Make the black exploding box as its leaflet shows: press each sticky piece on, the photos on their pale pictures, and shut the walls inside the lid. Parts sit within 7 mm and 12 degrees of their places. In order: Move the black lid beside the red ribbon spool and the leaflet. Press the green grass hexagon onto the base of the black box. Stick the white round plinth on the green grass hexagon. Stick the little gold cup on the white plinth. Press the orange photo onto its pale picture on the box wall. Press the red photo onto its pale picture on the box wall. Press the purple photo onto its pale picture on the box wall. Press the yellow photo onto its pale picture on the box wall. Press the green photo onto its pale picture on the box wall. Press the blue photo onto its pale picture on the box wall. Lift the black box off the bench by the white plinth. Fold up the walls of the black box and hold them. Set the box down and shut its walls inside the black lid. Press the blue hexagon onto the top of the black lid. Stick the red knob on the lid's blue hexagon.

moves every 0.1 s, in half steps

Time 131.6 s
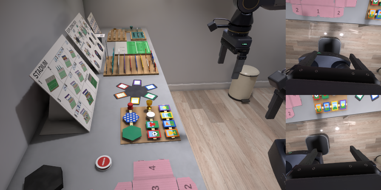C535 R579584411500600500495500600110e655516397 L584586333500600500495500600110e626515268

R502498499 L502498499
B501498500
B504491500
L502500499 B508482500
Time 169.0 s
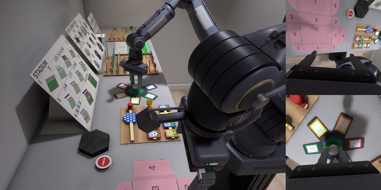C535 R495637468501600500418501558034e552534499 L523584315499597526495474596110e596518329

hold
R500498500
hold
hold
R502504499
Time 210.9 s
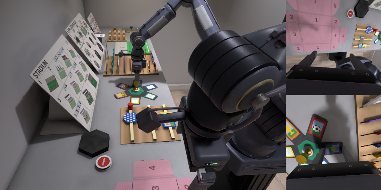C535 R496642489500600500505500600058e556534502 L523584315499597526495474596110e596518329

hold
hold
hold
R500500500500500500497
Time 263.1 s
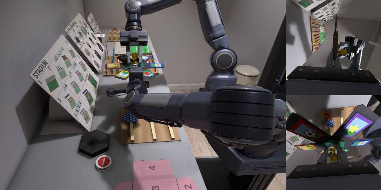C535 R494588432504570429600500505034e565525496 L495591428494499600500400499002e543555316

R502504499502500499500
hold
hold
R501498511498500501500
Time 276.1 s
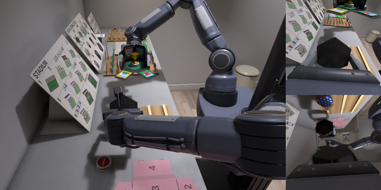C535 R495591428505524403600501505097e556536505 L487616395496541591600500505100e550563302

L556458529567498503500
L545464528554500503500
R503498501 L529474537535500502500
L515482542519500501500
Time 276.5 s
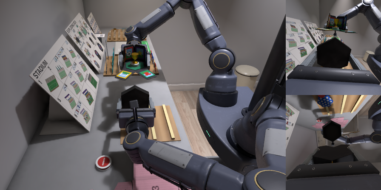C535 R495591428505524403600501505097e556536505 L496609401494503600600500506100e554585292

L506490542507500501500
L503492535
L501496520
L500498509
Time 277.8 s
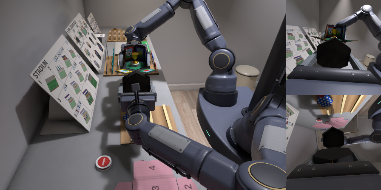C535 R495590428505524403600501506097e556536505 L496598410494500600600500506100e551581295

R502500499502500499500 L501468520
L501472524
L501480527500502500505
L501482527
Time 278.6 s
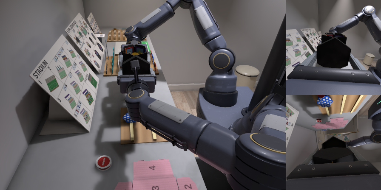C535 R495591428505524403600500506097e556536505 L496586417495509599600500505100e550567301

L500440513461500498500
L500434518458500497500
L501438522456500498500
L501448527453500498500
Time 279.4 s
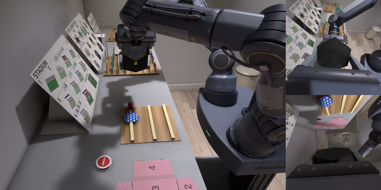C535 R495591428505524403600500505097e556536505 L495568428497570572600500505100e557529335

L501504531442500497500
L501514527442500497500
L502520521444500498500
L503520514452500498500
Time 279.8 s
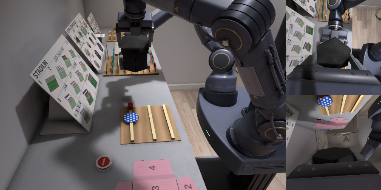C535 R495591428505524403600500506097e556536505 L495570433498593537600500506100e551528356

L505520509456500498500
L503520505458500497500
L504518503467502497500
L503516501477502499500
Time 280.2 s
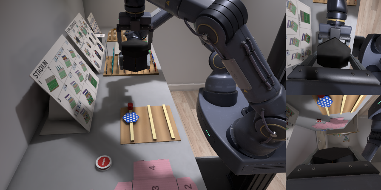C535 R495591428505524403600500506097e556535505 L495574435500600508600500505100e547532373

L503510496484500499500
L503508496488500499500
hold
hold
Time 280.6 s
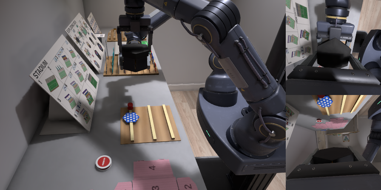C535 R495591428505524403600500506097e556535505 L495576435500600499600500505100e547534378

hold
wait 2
L503498496
hold
hold
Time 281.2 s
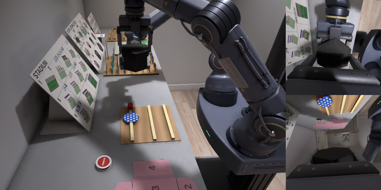C535 R495591428505524403600500506097e556535505 L495576434500600500600500505100e547534378

L503500496
hold
hold
R503508505503498501500 L505508504503498501500
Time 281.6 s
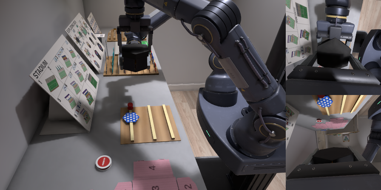C535 R495591428505524403600500505097e556535505 L495576434500600500600500505100e547534378

R505522513505496502500 L506522511507496501500
R508546528513492502500 L507544521513492502500
R511568542518486504500 L510566531518488504500
R513588554522482504500 L514584543522484504500
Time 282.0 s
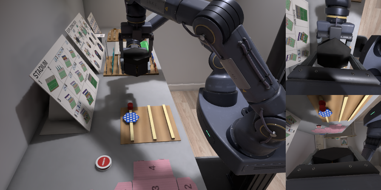C535 R496600434510532406599501512097e554538506 L496585439498600508599501511100e547533374

R514598561524482503500e472534515 L514594547524482503500
R514604565527482504500 L516600552525480505500
R513600563525482505500 L515596549525482505500
R512594553523484506500 L515590542522484504500
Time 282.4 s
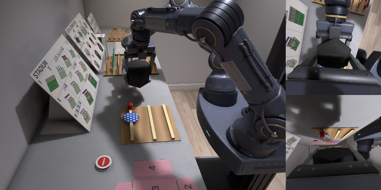C535 R498621447521548415597501524097e548545509 L499605449493597524597501524100e545533371

R510584540518486504500 L511582533518488504500
R507568526513492502500 L507566521511492503500
R505554513 L505554509505496502500
R502542504503500501500 L504542503503498501500
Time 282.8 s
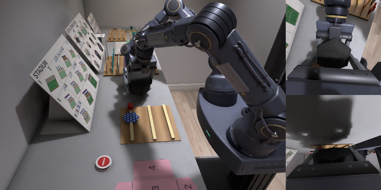C535 R500636454526556421595500531097e543551509 L500621455490594532595500531100e543536373

R502530499 L502530499
R504516498 L502518499
R502508499 L501512497
L502506499
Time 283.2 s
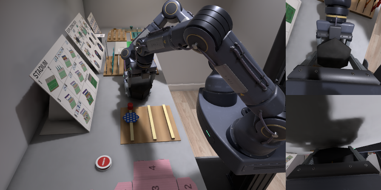C535 R500641454526556421595500531097e541554510 L500626455490594532595500531100e541538374

hold
L502502499
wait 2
R503498496500500500513
hold
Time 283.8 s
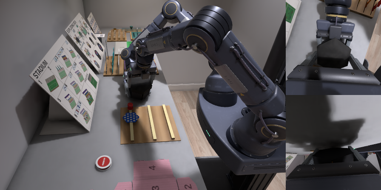C535 R500641454526556421595500531097e541554510 L500626455490594532595500531100e541538374

hold
hold
hold
hold
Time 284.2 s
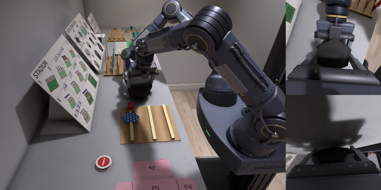C535 R500641454526555421595500531110e541554510 L500626455489594532595500531101e541538374

R499494503
R496486514
R491472530 L502500499502500499505
R486454550
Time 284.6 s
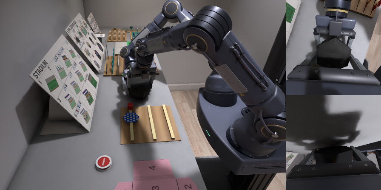C535 R499638457526556421595500531110e542553510 L500626455490594532595500531102e541538374

R483444561 L503502501498500501500
R483446561 L502502504495500498505
R487460543 L499504507488500495500
R493476524 L497506511480500492500
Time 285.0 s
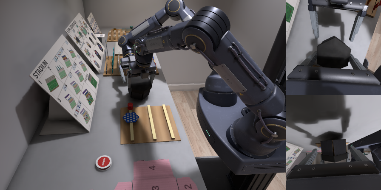C535 R495628469525556421595500531110e545551511 L500627456491596528595500531100e541539377

R497486511 L497508515473500492505
L498510517471500493500
L498510513474500493500
L498508510478500493500
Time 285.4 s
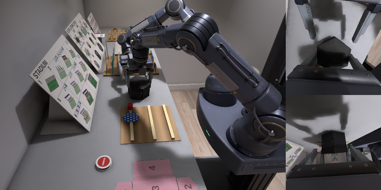C535 R494627471526556421595500531110e545551511 L499629459497600508595500531100e540546390

L499504507484500495500
L500502504491500496500
hold
L501500497498500501500
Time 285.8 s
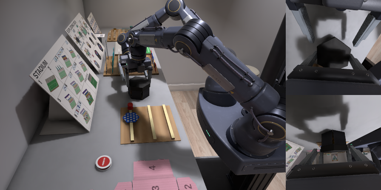C535 R494627471526556421595500531110e545551511 L498629460501600501595499531100e539550396

hold
hold
L502500499500500500500
hold
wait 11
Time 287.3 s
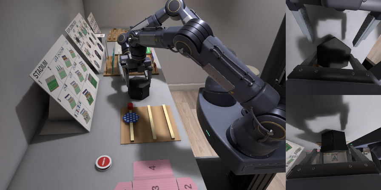C535 R494627471526556421595500531110e545551511 L498629460500600500595500531100e540550396

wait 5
L503500496500500500510
hold
hold
hold
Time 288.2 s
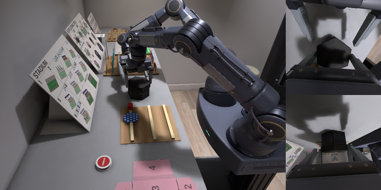C535 R494627471526556421595500531110e545551511 L498630460500600500595500531110e540550396

R503498501 L502496499
R505492509503502501500 L502484499
R507484521507506501500 L502468499
R514470543512510501500 L502452490500498500500
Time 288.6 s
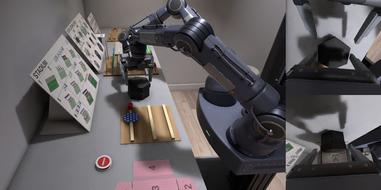C535 R495625474523558422596499528110e546549511 L498626460500600500595500531110e540549396

R517456566516516501500 L499444478500496500500
R520444585521522500500 L496460450500492500500
R524436596522524499500 L492482425500488500495e495470439
R525432602523526501500 L487496398500484500500
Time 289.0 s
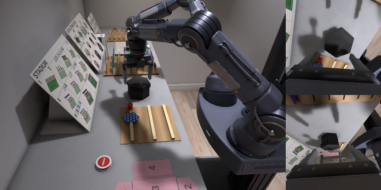C535 R499613493511569429599496512110e557539511 L497619449500600500593500537110e541543388

R525430607525526500500 L484498380500480500500
R525434602525526500500 L485498374500480500495
R525432607525526500500e543478495 L484500371500480500500
R527432606525526500500 L488508388500482500495
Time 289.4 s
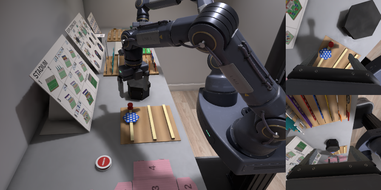C535 R504599515498581441600497492110e568532509 L493619423500600501586500550096e543535369

R526434604523526501500 L490520408500484500500
R525434602522524499500 L492542434497488499495
R524442592521522500500 L497558461
R518456568516516501500 L501554484500498500495
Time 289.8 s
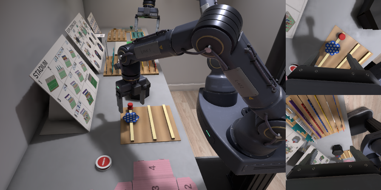C535 R509586536489589456597499475110e572530508 L492629411500600500583500556086e543535362

R513468545512512501500 L502534495
R508482523 L501516497500500500495
R504494507
L502500499500500500495
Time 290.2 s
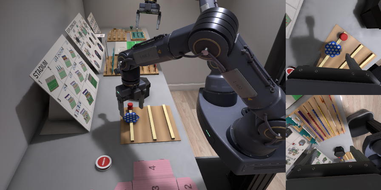C535 R510583541488590459596500471110e573530509 L491632411500600500583500556076e541537362

hold
L502498499
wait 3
L502498499501500502497
hold
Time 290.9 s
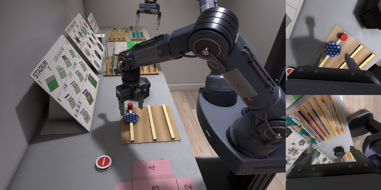C535 R510583541488591459596500471110e573530509 L491632411500600500582500557076e541537362

R503496496 L503498496500500500500
hold
hold
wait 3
R502498499 L496506502
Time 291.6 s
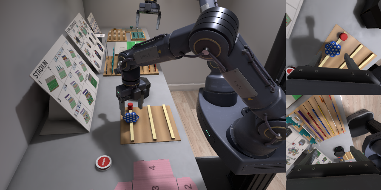C535 R510583540488591459596500471110e573530509 L492632411500600500582500557073e541536362

L493516504501498502500
L495530503
L500540500
L502534499
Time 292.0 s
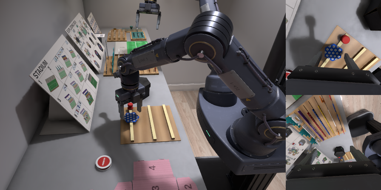C535 R510583541488590459596500471110e573530509 L490638411500600500582500557073e539539364

L502524499
L502510499
L501504497500500500497
L501498497
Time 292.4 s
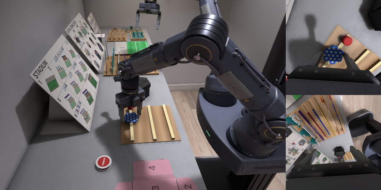C535 R510583541488590459596500471110e573530509 L490641411500600500582500557073e538541364

hold
hold
L502498499500500500497
hold
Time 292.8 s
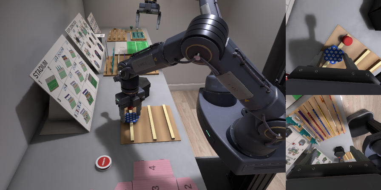C535 R510583541488591459596500471110e573530509 L490641411500600500582500557067e538541364

L502498499500500500497
hold
L504498498500500500497
hold
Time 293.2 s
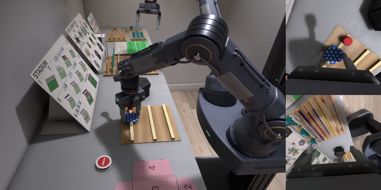C535 R510583541488590459596500471110e573530509 L490641411500600500582500557062e538541365

L504500498500500500497
hold
L502496499500500500497
L502484499
L502462499500500500497
L502430499
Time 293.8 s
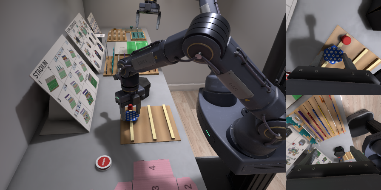C535 R510583541488590459596500471110e573530509 L490638411500600500582500557062e539539364

L503410505500498500500
L506412524500488500500
L509430547500478500500
L513460577500466500500
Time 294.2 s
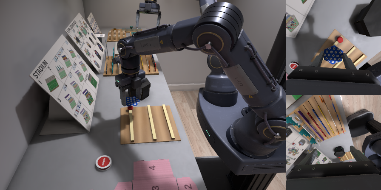C535 R510583540488591459596500471110e573530509 L491621417500600500577500564062e544534366

L517484600500456500500
L521498616500448500500
L522500622500446500500
L522500618500446500500
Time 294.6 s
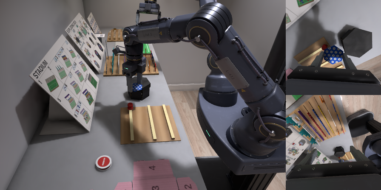C535 R510583541488591459596500471110e573530509 L495619440500600500550500586062e544538384

L520502610501450502500
L515504585503462501500
L511504560503472501500
L506502528
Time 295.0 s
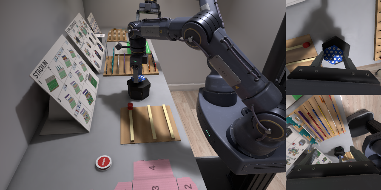C535 R510583541488591459596500471110e573530509 L498620459500600500523500597062e546545399

L504500512500494500500
hold
hold
hold
hold
